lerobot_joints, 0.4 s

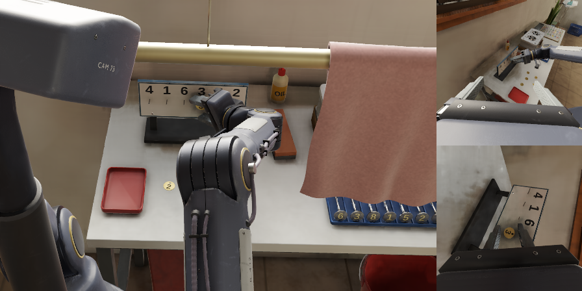R joints -54 73 -38 66 104 51 -33, 531 324 107, 14 90 -41, -18 43 88, 37. L joints 54 -28 -15 104 42 83 89, 253 429 336, 79 -22 -57, -26 -97 2, 110. Torso joints 419. Camera -147 -341 918, 54 48 -70, 70 -71 5
{"right_j1.pos": -54.4, "right_j2.pos": 73.3, "right_j3.pos": -37.6, "right_j4.pos": 65.9, "right_j5.pos": 103.9, "right_j6.pos": 51.3, "right_j7.pos": -32.6, "right_grip.pos": 34, "left_j1.pos": 54.5, "left_j2.pos": -27.6, "left_j3.pos": -15.3, "left_j4.pos": 103.6, "left_j5.pos": 41.9, "left_j6.pos": 83.3, "left_j7.pos": 88.7, "left_grip.pos": 100, "t1.pos": 418.6}

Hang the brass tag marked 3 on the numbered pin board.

{"right_j1.pos": -57.4, "right_j2.pos": 68.3, "right_j3.pos": -38.7, "right_j4.pos": 75.6, "right_j5.pos": 105.7, "right_j6.pos": 52.5, "right_j7.pos": -37.0, "right_grip.pos": 34, "left_j1.pos": 54.5, "left_j2.pos": -27.6, "left_j3.pos": -15.4, "left_j4.pos": 103.7, "left_j5.pos": 41.9, "left_j6.pos": 83.3, "left_j7.pos": 88.6, "left_grip.pos": 100, "t1.pos": 418.9}
